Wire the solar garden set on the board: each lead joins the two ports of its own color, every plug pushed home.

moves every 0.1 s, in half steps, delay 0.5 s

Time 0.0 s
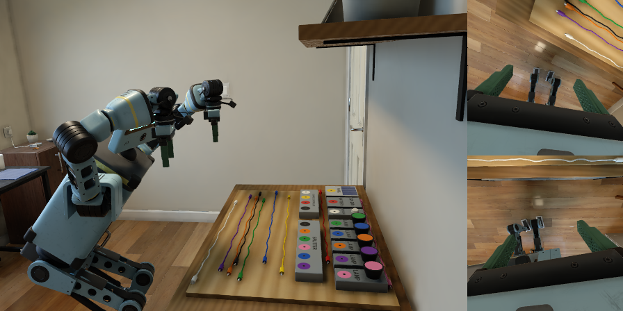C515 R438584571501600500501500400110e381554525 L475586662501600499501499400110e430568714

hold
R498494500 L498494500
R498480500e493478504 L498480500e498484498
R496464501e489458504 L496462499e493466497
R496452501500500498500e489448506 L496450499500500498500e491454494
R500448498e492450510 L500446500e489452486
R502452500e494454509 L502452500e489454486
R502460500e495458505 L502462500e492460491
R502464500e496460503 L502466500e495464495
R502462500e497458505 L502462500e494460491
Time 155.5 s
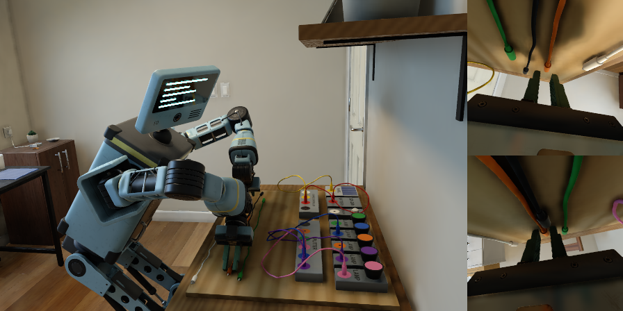C515 R487651505483567428597499476019e462576488 L509647649515567573402501519019e503569676

L504508509500488500500e500502502
L505516515500486500500
L505522515500488500500
L502524512
L501518504500498500500
L500508500
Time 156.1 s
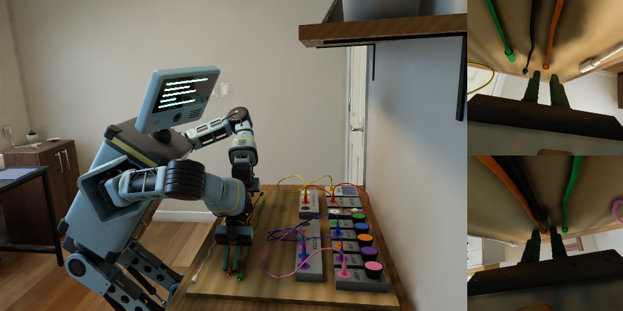C515 R487651505483567428597499476019e462576488 L508648649512567573401501516019e503570675

hold
hold
R500504500502500500481 L500506500500500500481
hold
hold
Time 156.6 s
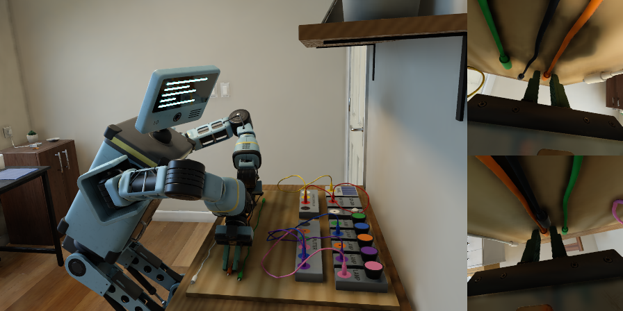C515 R487651505483567428597499476019e462576488 L509652651507567574400501509019e504573676

L502506502498500500500
R500502500 L502504500496500501500
R500490502507502496500 L502492500490498500500
R503476504517504493500 L501474496483496497500
R505454505524506487500e453466467 L502446487473494495500
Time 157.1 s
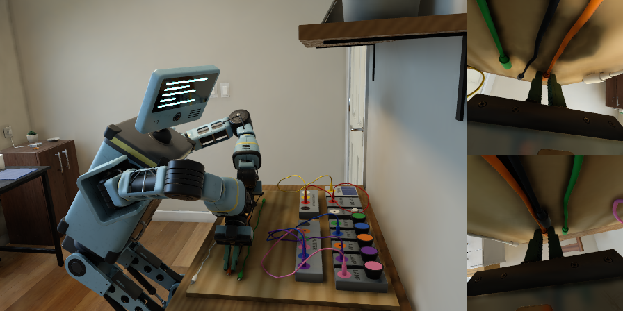C515 R487651505483567428597499476011e462576488 L509652651507566574400501509011e504573675

R509438506529508484500 L505428476466494495500
R525426511533508483500 L514418460462492495500e468454545
R541426512534508485500 L523420440462492495500
R558434513534508485500 L529430423462492495500
R570444514533510483500 L535444411462492495500
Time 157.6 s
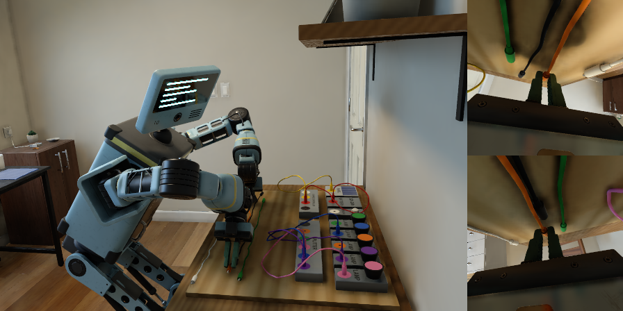C515 R487648506484573434596497474011e459574485 L509648651506573568400502506011e503571680

R581454516533510481500 L538458405462492495500
R587464517533508481500e509500506 L541468398462492495500e508498468
R591476518533508483500e516504511 L542480394462492495500e511502461
R593486518533508483500e523510514 L544488393462492493500e514510460
R595494518533508481500e527518513 L544496393462492493500e517520462
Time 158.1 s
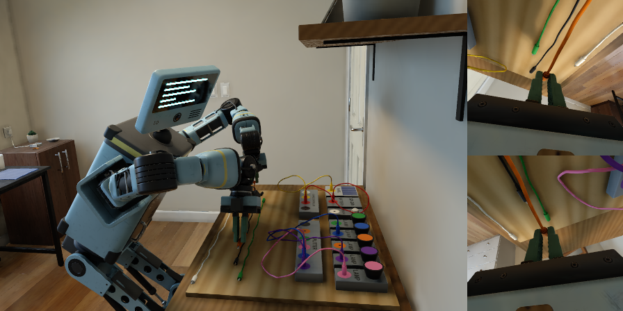C515 R499628509494593464593492463011e446567478 L516626633506593536400508496011e496561688

R598498519533508481500e531524514 L544498393462494493500e516524460
R598500519533510481500e534528518 L543500391462494493500e516526458
R598500519533510481500e537528521 L545500391462492493500e516528456
R596498520533508481500e538530525 L546500393462492495500e514528456
R598498519533508481500e541532531 L546498393460492496500
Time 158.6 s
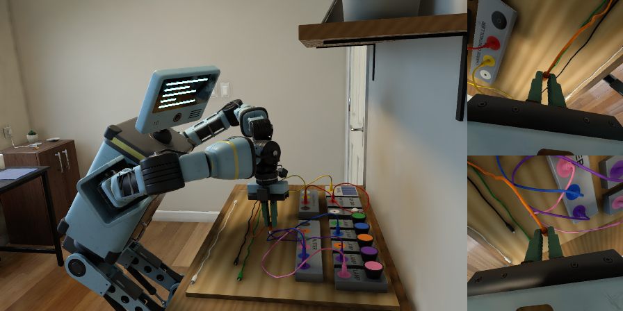C515 R524621514508600495588490453011e452569481 L527621605509600502402509485011e500563678

R598498519533508481500e546536538 L546500393460492494500
R596498520533510483500e544538544 L544500395462492493500
R587508519535510483500e543542540 L540508402462492493500
R573520518533508481500 L534518418462492493500
R547528511525506485500 L522528447469492496500
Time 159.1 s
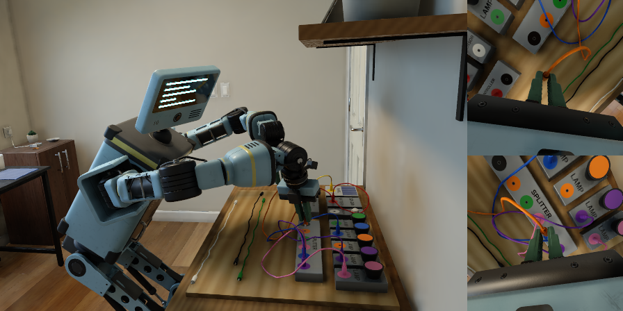C515 R551620519525594525582493444011e462577488 L539620575514594468403506476011e504570665

R520528506518506490500 L509532474477494496500
R505516503511504494500 L502522491
hold
hold
hold
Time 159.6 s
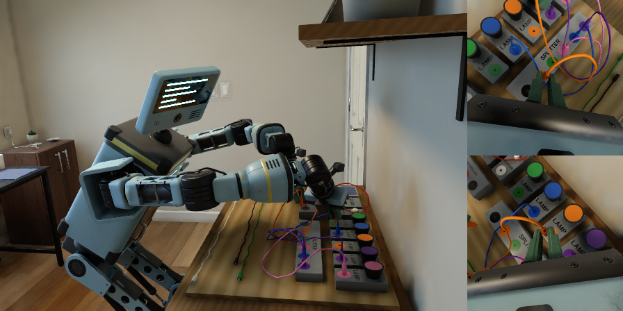C515 R570622523540579547577498437011e471586496 L548622553521579442405502468011e506579656

hold
hold
L500486502
L502474508
L511482533
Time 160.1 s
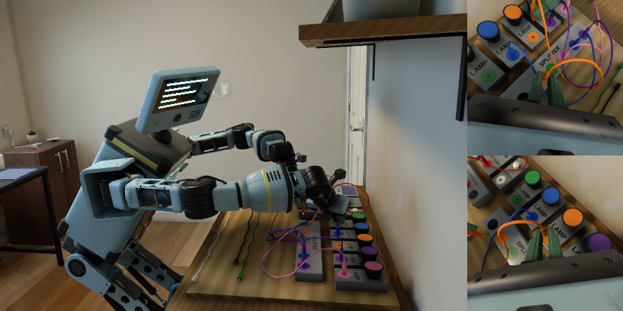C515 R572624524545574551576499435011e471590495 L549626551523574437406501466011e507584657

L517506552e503502546
L514544538e505522534
L505576513e506538511
L500576500e504534501
L500554498e502524500
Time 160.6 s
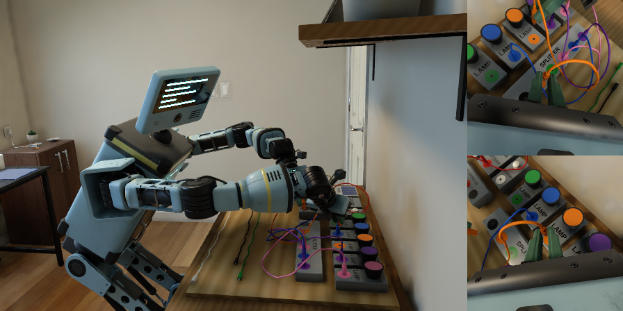C515 R572624524544574551576499435011e471590495 L549623552523574437406501466011e506582658

L500534500e502516498
R500502500 L500526498e501514496
R500514500 L498514488e501506485
R500524498 L493504477e498500482
R499534496 L493500473e498496478
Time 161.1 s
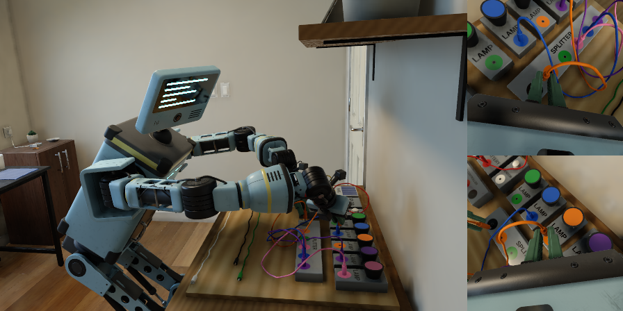C515 R572625524544574551576499435011e471590495 L551637558523574437406501466011e508589664

R500536498 L493498475
R500540500 L496500480
R502538500 L497500486
R500532500
R500524502 L500498500
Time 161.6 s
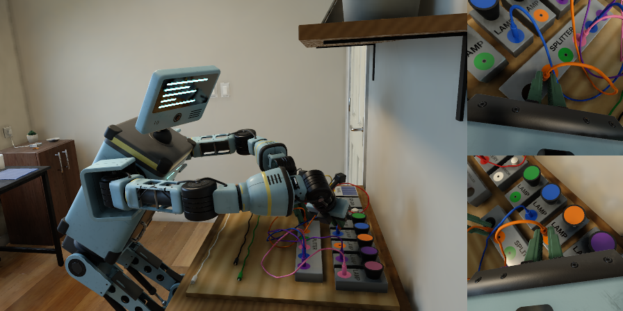C515 R572629523544574551576499435011e471592494 L550641555523574437406501466011e508591660

R500516500 L500502500
R500514500 L500508500
R500512498 L500512500
R498512500 L500512502
hold
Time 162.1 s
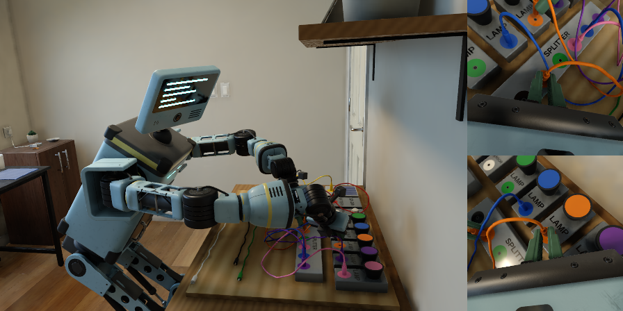C515 R572638523544574551576499435011e471597494 L550641551523574437406501466011e507591657

hold
hold
L498522502
L499534504
L499538506
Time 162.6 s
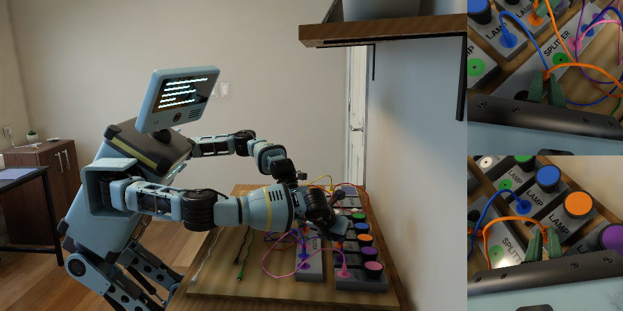C515 R572640523545573551576499435011e470599494 L550642552524574436406501466011e508592658

L499540506
R498514498
R498518498
R498526498 L498522502
R495534497 L500512502
R495538497 L500506500
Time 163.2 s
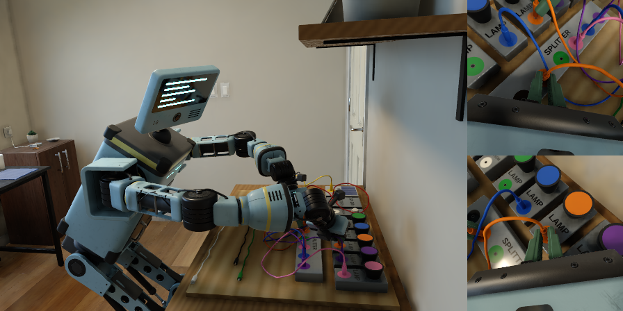C515 R572640523546573551576498434011e470599494 L549643552524572435406501466011e508593659

R495542497 L502502500
L502500500
R496530499497498507500
R498520500 L500498500
R498510502
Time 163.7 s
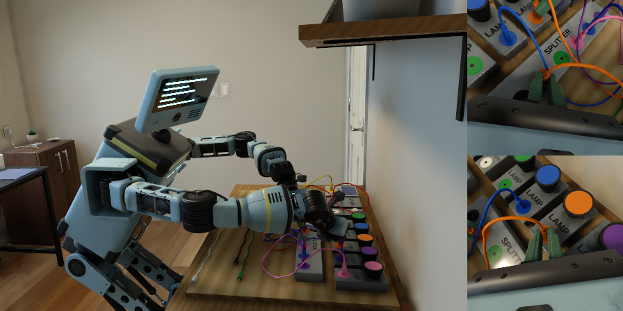C515 R572640523546572551576498434011e470600493 L549644552524573436406501466011e508593658

R499504504
R499498504
hold
hold
R499498504502500500510 L500498500498500500510
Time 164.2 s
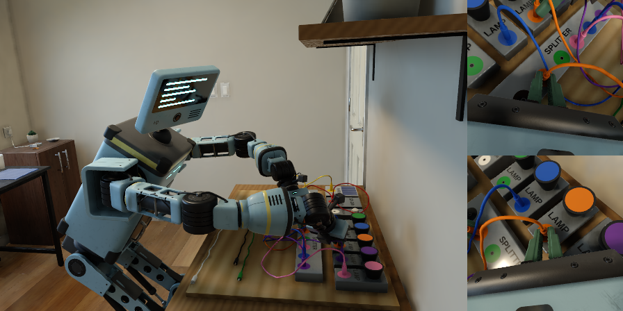C515 R572642523545573551576499435011e470600494 L550644552523574437406501466011e508593657

R499498504502500500508 L500498500498500500508
L500500500
R500500500
L500502500
R497494495 L497494507
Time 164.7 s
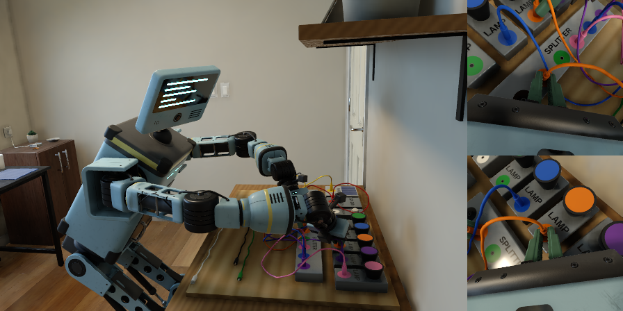C515 R572642523544574550576499435011e471600494 L550643552523574437406501466011e508593657

R490484490e491484485 L495484515
R480472484495498503500 L489470529506502499500e499470527
R470462482489498506500 L484460540512504500500e498458529
R458456486483496507500 L480452553520508500500e496450529
R450452494478492511500 L476452562529510500500
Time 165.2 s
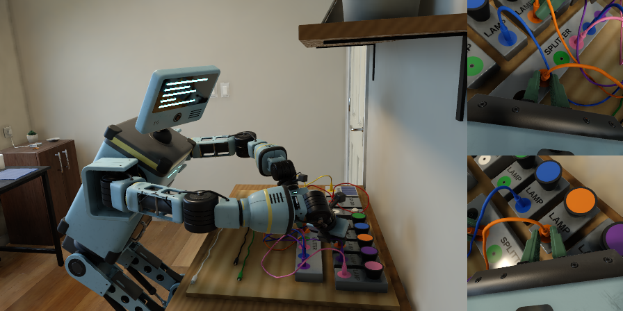C515 R572641523544574551576500435019e470600494 L549643552523574437406500466019e508593658

R444456503472490514500 L473454567533512500500
R443458509468492515500 L473456571535514499500
R439466512467492517500e485442499 L474462575539514500500e485448515
R436470515467490517500e489444504 L473468577539512500500e485450515
R432478516467490517500e489452504 L469476582538512498500e484456522
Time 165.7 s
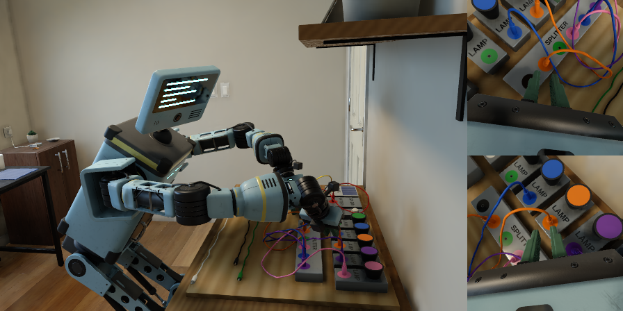C515 R564632520540580545578497437019e466592489 L546633562521581445405504470019e507584664

R428486517467490517500e489458504 L468486584539514500500e484464524
R428492517467490517500 L470492586539514500500e484468524
R428494518467490517500 L470496586537512501500e484470524
R428500518467490517500 L469502588537512501500
R428502517467490517500 L469504588539514500500
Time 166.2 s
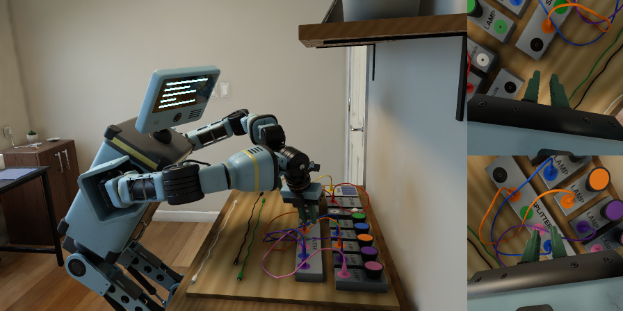C515 R545622523523596518584490447019e461575487 L537622584517595475402514486019e503569672

R430506516467492517500 L470508586538514498500
R430508516467492517500e507472525 L472510585538512498500e486480521
R430512518469490516500e509474527 L470516586537512501500e487484519
R430516518469490516500e512480530 L470518584537512501500e489488518
R434522515467492517500e519486535 L473524581538512498500e493494514
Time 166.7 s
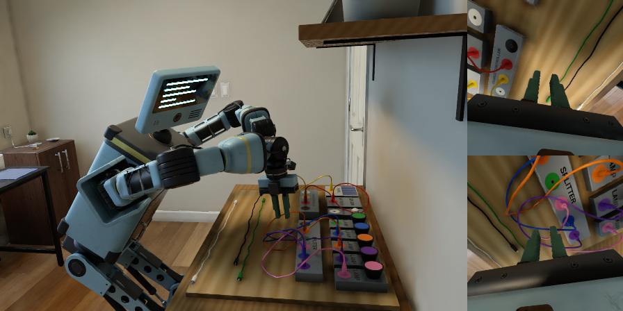C515 R525621528508599488590488458019e459566489 L529621608516598507401516504019e499561679

R435528513467492517500e524492538 L475528580538512498500e496498511
R440534508467490517500e526500540 L479536578537514501500e501504506
R447542500469490516500e530508539 L484542573537514501500e506510499
R459548490471492516500e532516536 L492546563536512499500e510514488
R474548481473492516500 L500548551533510500500
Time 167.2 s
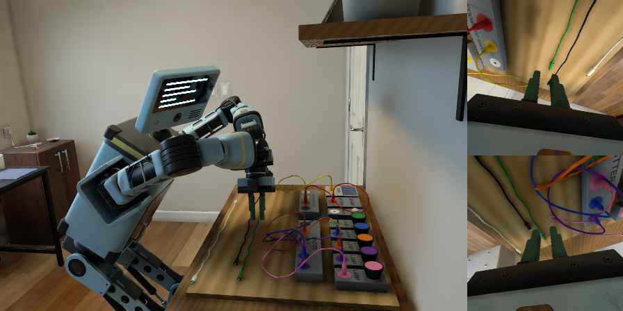C515 R508625532497592461594490469019e461561495 L522625629519592535403513519019e496558683

R485540478478494513500 L505542536527508501500
R493526483485496507500 L506530521518506500500
R498514490493498504500 L504516509510504500500
L501506504504502499500
R500500500
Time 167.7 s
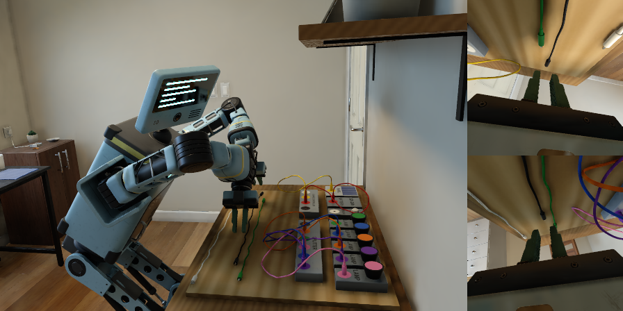C515 R494637531488573433598497480019e469563506 L518637649526573563406504535019e498561683

hold
hold
R499506494 L502506508
R499514484500502500500 L506514517500498500500
R498526472500506500500 L511526533
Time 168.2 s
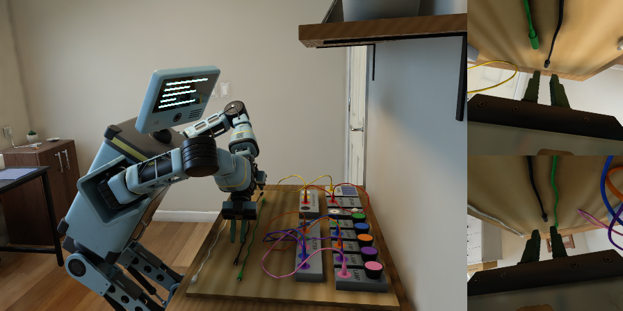C515 R493641528487567427598499482019e472566508 L519641652529567569407501538019e500564680

R496534462500506500500 L515534544500496500500
R495536464500506500500 L512536540
R494530473 L510530529500498500500
R495524485500502500500 L506524517e502508508
R497520495 L503520505e504506497
R500512498 L500512500
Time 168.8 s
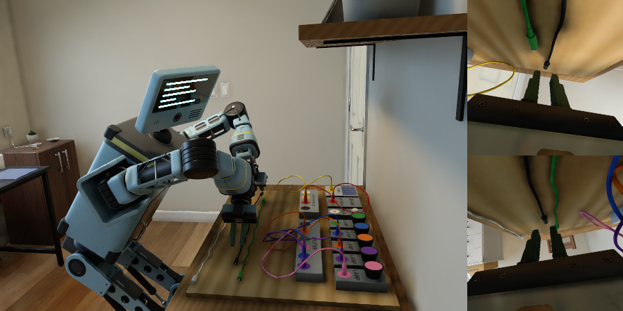C515 R493644525485567428598499480019e471567506 L520644656528567569407501537019e500565683

hold
R500504500
hold
R500504500500500500481 L500504500498500500481
hold
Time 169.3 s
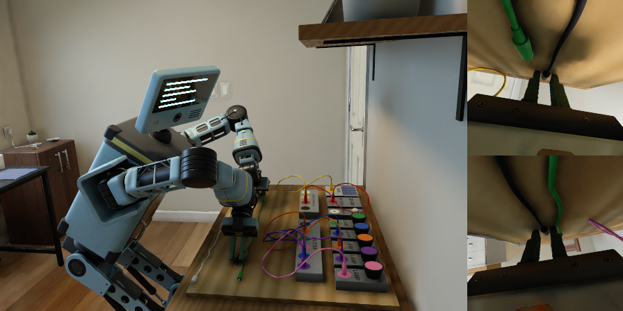C515 R492651519483567428597499477019e471572502 L523652663527567570406500535019e500570687

hold
hold
hold
hold
L502504500
